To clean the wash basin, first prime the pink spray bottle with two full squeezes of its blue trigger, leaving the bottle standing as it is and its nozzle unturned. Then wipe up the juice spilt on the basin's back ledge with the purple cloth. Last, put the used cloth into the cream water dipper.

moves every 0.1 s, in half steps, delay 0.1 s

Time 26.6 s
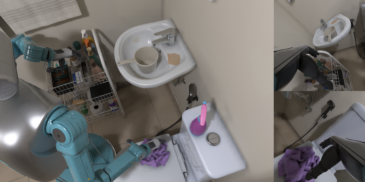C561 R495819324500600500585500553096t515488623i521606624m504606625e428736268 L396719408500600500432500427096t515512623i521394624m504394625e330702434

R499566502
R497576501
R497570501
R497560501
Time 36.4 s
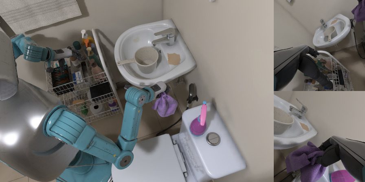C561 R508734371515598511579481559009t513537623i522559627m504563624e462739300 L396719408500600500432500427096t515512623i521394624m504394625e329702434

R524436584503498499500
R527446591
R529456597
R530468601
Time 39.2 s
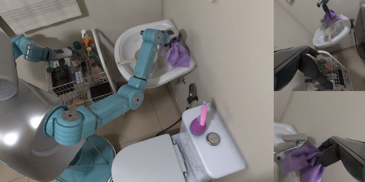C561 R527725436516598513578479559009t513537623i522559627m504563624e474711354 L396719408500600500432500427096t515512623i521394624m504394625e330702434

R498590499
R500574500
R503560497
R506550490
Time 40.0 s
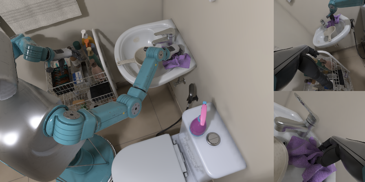C561 R530749432516598514578479559009t513537623i522559627m504563624e471720347 L396719408500600500432500427096t515512623i521394624m504394625e330702434

R479504478
R465506496
R466506520
R472504541
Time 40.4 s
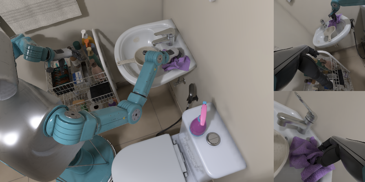C561 R527749428517598514578478559009t513537623i523559627m504563624e470724342 L396719408500600500432500427096t515512623i521394624m504394625e330702434

R477504549
R481506551
R485504552
R492504551
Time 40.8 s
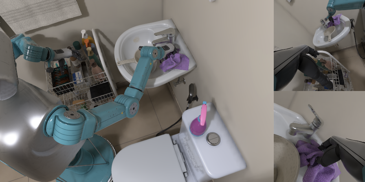C561 R523750437517598513578479559009t513537623i523559627m504563624e467721350 L396719408500600500432500427096t515512623i521394624m504394625e330702434

R513504536
R532504516
R537504489
R533504468
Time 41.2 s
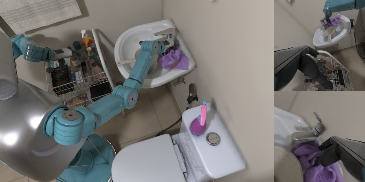C561 R525750444516598513578479559009t514537623i523559627m504563624e467714357 L396719408500600500432500427096t515512623i521394624m504394625e330702434

R525504454
R519502449
R515502448e517526453
R512502451
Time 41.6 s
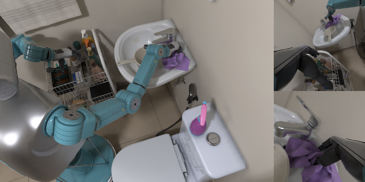C561 R530750436516598514578479559009t514537623i523559627m504563624e470717351 L396719408500600500432500427096t515512623i521394624m504394625e329702434

R496502462
R481502473
R482502486
hold
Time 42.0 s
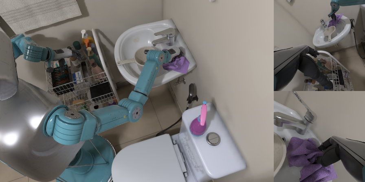C561 R529749428516598514578479559009t514537623i523559627m504563624e472722343 L396719408500600500432500427096t515512623i521394624m504394625e329702434

hold
hold
hold
hold
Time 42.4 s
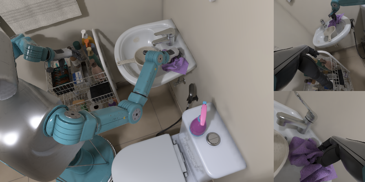C561 R528749428516598513578479559009t514537623i523559627m504563624e471723342 L396719408500600500432500427096t515512623i521394624m504394625e329702434

R498478499
R495452502
R492422503
R490404504
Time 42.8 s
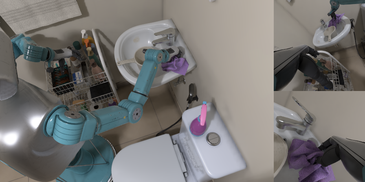C561 R528745428516598513578479559009t514537623i523559627m504563624e472722343 L396719408500600500432500427096t515512623i521394624m504394625e329702434

R487396505
R482398508
R463408511497498501500
R440422514497496503500
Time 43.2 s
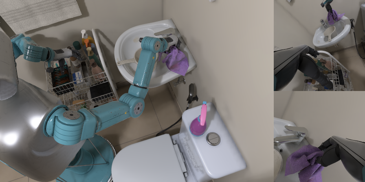C561 R525724429516598513578479559009t514537623i523559627m504563624e474716348 L396719408500600500432500427096t515512623i521394624m504394625e329702434

R421438517496494505500
R411454522493494506500
R409466532492490508500e479476541
R409478542491488511500t505529487e492464536
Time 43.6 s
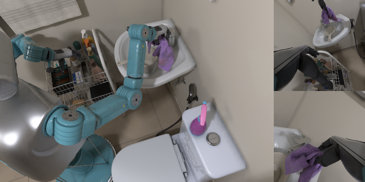C561 R509710432513599511576483562009t514537623i523559627m504563624e471711356 L396719408500600500432500427096t515512623i521394624m504394625e329702434

R416492552488486512500e501450533
R425500556488484514500e502444531
R442504545490486513500e500452526
R461504531494490508500e499466517
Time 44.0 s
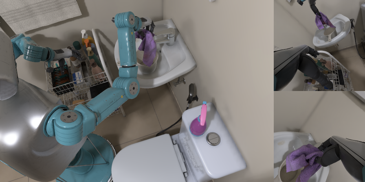C561 R491708442504600503571495570009t515536624i523559627m504562624e470701363 L396719408500600500432500427096t515512623i521394624m504394625e330702434

R480502516
R493500506499498502500
hold
hold
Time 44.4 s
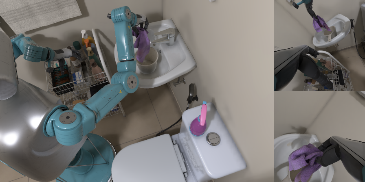C561 R485708447500600501568499573009t515536624i523559627m504562624e470697365 L396719408500600500432500427096t515512623i521394624m504394625e329702434

hold
hold
hold
hold
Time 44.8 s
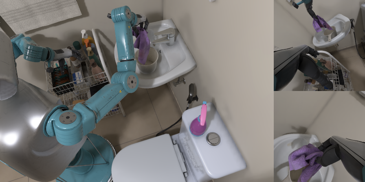C561 R485708447500600501568499573009t515536624i523559627m504562624e470697365 L396719408500600500432500427096t515512623i521394624m504394625e329702434

hold
hold
hold
hold
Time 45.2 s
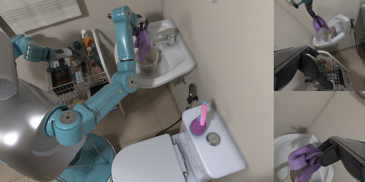C561 R486708447500600501568499573009t515536624i523559627m504562624e470697365 L396719408500600500432500427096t515512623i521394624m504394625e329702434

hold
hold
hold
hold
